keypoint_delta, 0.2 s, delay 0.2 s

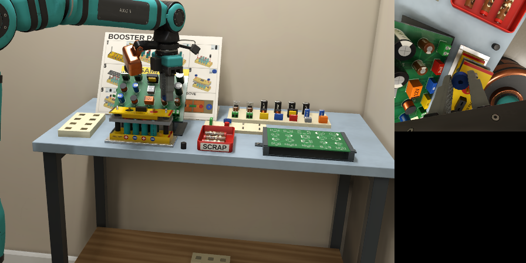R -78 329 1306, 1 100 0, 49 -1 -87, 24. Camera 1312, 1 32 95, 100 -3 0

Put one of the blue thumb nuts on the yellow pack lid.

R392478491508499479488500523
